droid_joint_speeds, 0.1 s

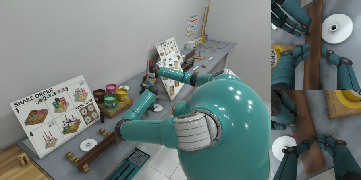R joints 53 52 -27 97 -109 92 -127, 519 -227 40, 14 26 -96, 97 -23 8, 9, tips 0 -13 145, 12 12 146, -12 13 147. L joints 73 15 -61 98 38 -77 80, 462 -162 43, 42 -42 -81, -88 2 -47, 30, tips 0 24 146, 12 -23 147, -12 -23 147. Torso joints 468. Base. Camera -80 709 722, 52 -71 -48, -81 -59 0

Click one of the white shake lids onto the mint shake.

[0.16, -0.09, -0.13, -0.21, -0.08, 0.09, 0.04, 0.93, 0.000, 0.000, 0.000, 0.000, 0.000, 0.000, 0.000, 0.000, 0.000, -0.05, -0.01, -0.01, -0.04, -0.02, 0.05, 0.00, 0.76, 0.000, 0.000, 0.000, 0.000, 0.000, 0.000, 0.000, 0.000, 0.000, 0.000, 0.000, 0.000, 0.00]
